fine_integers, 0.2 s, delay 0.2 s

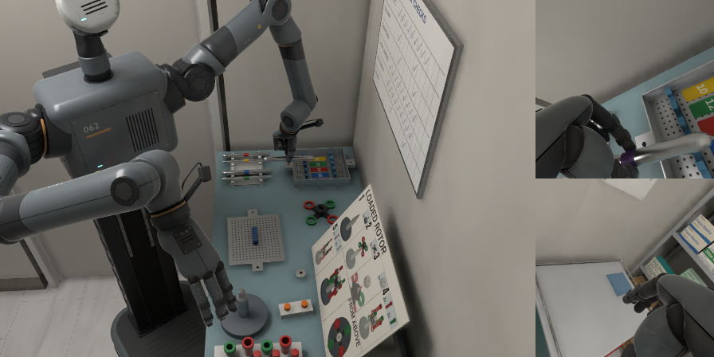R 627 -55 471, 0 0 -100, 100 0 0, 96, tips 17 -13 122, 29 106 124, 6 107 125, -18 107 121. L 72 541 91, 20 -14 -97, 94 -24 23, 4, tips 16 -32 123, 25 -60 125, 6 -44 64, -13 -42 57. Base. Camera 1101 -245 1175, -61 42 -67, 58 81 -2
62708,-5495,47088,-22210,-22217,1,9600,1684,-1268,12194,2905,10595,12350,560,10699,12462,-1797,10678,12109,7208,54141,9075,23021,17728,1127,363,1560,-3225,12300,2470,-6029,12463,560,-4447,6371,-1348,-4202,5663,0,0,0

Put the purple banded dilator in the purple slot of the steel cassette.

62723,-5530,47074,-22215,-22218,7,9600,1682,-1267,12195,2905,10594,12350,560,10697,12462,-1797,10676,12109,14129,60024,8895,21915,17056,1672,0,1777,-4238,11986,2377,-4961,12049,560,-4449,6361,-1324,-4123,5708,0,1,0
